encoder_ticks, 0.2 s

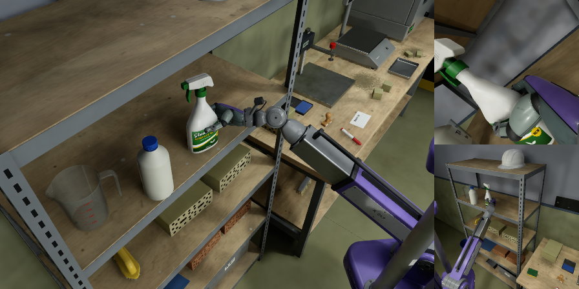R joints -57 118 163 42 -41 51, 355 708 568, -50 86 -9, 87 50 0, 49, tips 15 13 123, 21 77 123, 4 77 123, -13 78 119, -28 93 103. Torso joints 668. Camera -466 726 1300, 70 -6 -71, -8 -100 -1
1400,3392,163,2527,1586,2623,49,15,13,123,21,77,123,4,77,123,-13,78,119,-28,93,103,668

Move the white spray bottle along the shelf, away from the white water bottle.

1400,3403,168,2518,1578,2636,35,19,54,109,20,52,118,4,64,120,-12,72,118,-28,91,104,668
